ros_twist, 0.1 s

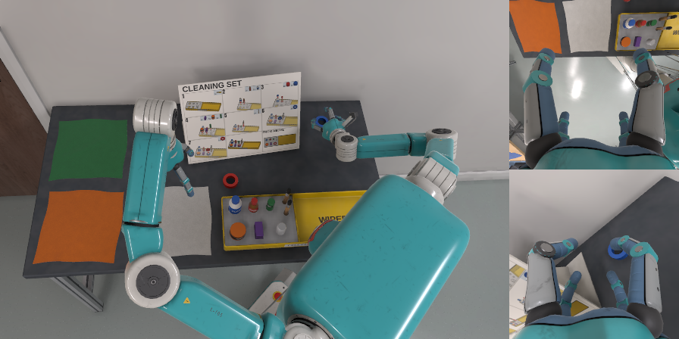R 422 -489 914, 69 -55 -47, -38 28 -88, 64, tips 0 -39 123, 38 0 123, 0 38 123, -39 0 123. L 491 174 1302, 0 0 -100, 0 -100 0, 126, tips 0 73 123, 73 0 123, 0 -73 123, -73 0 123. Base. Camera 87 436 2167, 27 -41 -87, -75 -66 8

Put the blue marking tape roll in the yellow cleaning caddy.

right_twist: {linear: {x: 0.015, y: -0.048, z: -0.026}, angular: {x: 0.35, y: 0.13, z: -0.59}}
right_gripper: {position: 0.067}
right_thumb: {thumb_x: 0.000, thumb_y: 0.000, thumb_z: 0.000}
right_index: {index_x: 0.000, index_y: 0.000, index_z: 0.000}
right_middle: {middle_x: 0.000, middle_y: 0.000, middle_z: 0.000}
right_ring: {ring_x: -0.015, ring_y: 0.000, ring_z: 0.000}
left_twist: {linear: {x: 0.000, y: 0.000, z: 0.000}, angular: {x: 0.00, y: 0.00, z: 0.00}}
left_gripper: {position: 0.126}
left_thumb: {thumb_x: 0.000, thumb_y: 0.000, thumb_z: 0.000}
left_index: {index_x: 0.000, index_y: 0.000, index_z: 0.000}
left_middle: {middle_x: 0.000, middle_y: 0.000, middle_z: 0.000}
left_ring: {ring_x: 0.000, ring_y: 0.000, ring_z: 0.000}
cmd_vel: {linear: {x: 0.000, y: 0.000}, angular: {z: 0.00}}
